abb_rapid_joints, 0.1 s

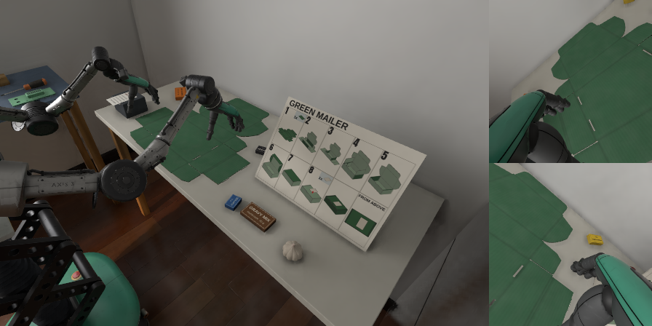R joints 71 22 -31 63 32 -85 16, 693 -230 941, -12 0 -99, 99 -1 -12, 96, tips 15 -12 123, 21 106 124, 4 106 125, -13 107 122, -28 104 102. L joints 54 12 -27 97 16 -102 28, 590 108 950, -6 1 -100, -100 0 6, 96, tips 15 12 123, 21 -106 124, 4 -106 125, -13 -107 122, -28 -104 102. Torso joints 225. Base. Camera 189 -817 1477, 54 52 -66, 69 -72 1
T_ROB_R: MoveAbsJ [70.5,21.6,-30.8,63.3,32.4,-84.6,15.8], vmax, fine, tool0;
T_ROB_R: g_MoveTo 96.0;
T_ROB_R: Set_thumb [15.0,-12.0,123.1];
T_ROB_R: Set_index [21.1,105.6,124.2];
T_ROB_R: Set_middle [4.0,106.2,125.3];
T_ROB_R: Set_ring [-12.5,106.7,121.6];
T_ROB_R: Set_little [-28.1,104.4,102.2];
T_ROB_L: MoveAbsJ [53.8,12.1,-27.0,96.9,16.2,-102.0,27.9], vmax, fine, tool0;
T_ROB_L: g_MoveTo 96.0;
T_ROB_L: Set_thumb [15.1,12.0,123.1];
T_ROB_L: Set_index [21.1,-105.7,124.2];
T_ROB_L: Set_middle [4.0,-106.2,125.3];
T_ROB_L: Set_ring [-12.5,-106.9,121.5];
T_ROB_L: Set_little [-28.1,-104.4,102.2];
Set_torso [225.4];
Set_base [0.0,0.0,0.0];

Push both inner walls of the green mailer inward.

T_ROB_R: MoveAbsJ [70.5,21.8,-30.6,62.5,32.5,-83.8,15.1], vmax, fine, tool0;
T_ROB_R: Set_thumb [14.9,-11.9,123.1];
T_ROB_L: MoveAbsJ [59.3,14.9,-23.4,81.8,20.7,-93.9,19.8], vmax, fine, tool0;
T_ROB_L: Set_thumb [15.0,12.0,123.1];
T_ROB_L: Set_ring [-12.6,-106.9,121.5];
Set_base [-0.1,0.0,0.0];
